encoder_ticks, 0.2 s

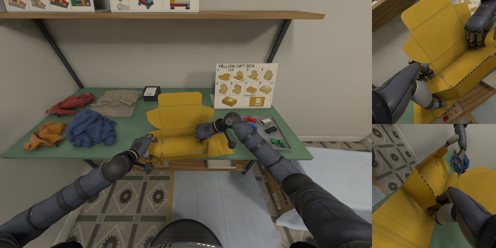R joints 38 29 -40 93 70 -70 -68, 552 -83 20, 35 6 -93, -13 99 1, 0, tips 15 41 123, 21 53 126, 3 51 125, -13 49 121, -27 48 109. L joints 9 50 -38 132 3 -55 57, 467 164 51, 36 -17 -92, -91 16 -39, 66, tips 15 -5 125, 21 -86 126, 4 -87 125, -13 -87 121, -27 -89 109. Torso joints 661. Base. Head 0 46. Camera 128 2 575, 70 0 -71, 0 -100 0
2480,2373,1590,3101,2841,1252,1273,0,15,41,123,21,53,126,3,51,125,-13,49,121,-27,48,109,2147,2622,1620,3555,2079,1422,2692,66,15,-5,125,21,-86,126,4,-87,125,-13,-87,121,-27,-89,109,661,0,0,2048,2049,2569

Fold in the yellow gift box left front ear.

2475,2369,1583,3077,2839,1253,1261,0,19,73,106,19,33,116,5,42,120,-12,46,119,-27,48,109,2263,2530,1594,3492,2168,1305,2663,65,15,-7,125,21,-87,126,4,-87,125,-13,-88,121,-27,-89,109,660,0,0,2048,2049,2569
